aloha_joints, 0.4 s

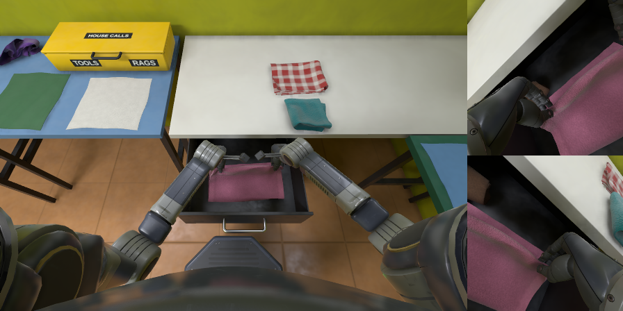R joints 59 30 -99 80 16 -56 36, 452 -164 688, -21 -1 -98, 98 5 -21, 2, tips 16 36 125, 21 53 126, 3 52 126, -13 47 122, -28 49 109. L joints 1 10 -33 77 -7 -63 31, 442 49 693, -21 1 -98, -98 5 21, 0, tips 16 -35 125, 22 -52 126, 5 -50 127, -13 -47 121, -27 -49 110. Torso joints 603. Base. Head 0 62. Camera 97 -1 1445, 47 0 -88, 0 -100 0
[0.025, 0.172, -0.568, 1.343, -0.126, -1.104, 0.538, 0.00, 0.016, -0.035, 0.125, 0.022, -0.052, 0.126, 0.005, -0.050, 0.127, -0.013, -0.047, 0.121, -0.027, -0.049, 0.110, 1.036, 0.529, -1.722, 1.397, 0.284, -0.979, 0.626, 0.02, 0.016, 0.036, 0.125, 0.021, 0.053, 0.126, 0.003, 0.052, 0.126, -0.013, 0.047, 0.122, -0.028, 0.049, 0.109, 0.603, 0.000, 0.000, 0.000, -0.001, 1.083]

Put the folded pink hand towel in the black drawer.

[0.016, 0.188, -0.569, 1.248, -0.156, -0.988, 0.573, 0.00, 0.020, -0.073, 0.107, 0.019, -0.031, 0.116, 0.005, -0.037, 0.120, -0.013, -0.047, 0.121, -0.027, -0.049, 0.110, 1.003, 0.503, -1.699, 1.313, 0.228, -0.878, 0.649, 0.00, 0.020, 0.074, 0.105, 0.019, 0.031, 0.116, 0.005, 0.040, 0.119, -0.013, 0.048, 0.122, -0.028, 0.050, 0.109, 0.603, 0.000, 0.000, 0.000, -0.001, 1.081]
